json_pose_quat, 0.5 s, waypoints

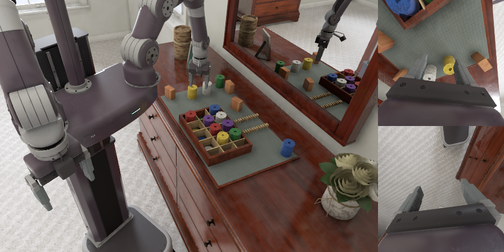R 318 -262 361, 0 0 -100, 0 100 0, 94. L 37 555 123, 0 0 -100, -90 -45 0, 66. Base. Camera 761 -384 877, -48 58 -65, 76 65 2
{"right": {"position": [0.318, -0.262, 0.361], "rotation": [0.001, 0.000, -1.000, 0.000], "gripper": 0.094}, "left": {"position": [0.037, 0.555, 0.123], "rotation": [0.000, -0.850, 0.527, 0.001], "gripper": 0.066}, "base": [0.000, 0.000, 0.000]}

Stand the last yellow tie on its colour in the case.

{"right": {"position": [0.317, -0.262, 0.361]}, "left": {"position": [-0.023, 0.577, 0.097], "rotation": [0.002, -0.857, 0.516, 0.000]}}
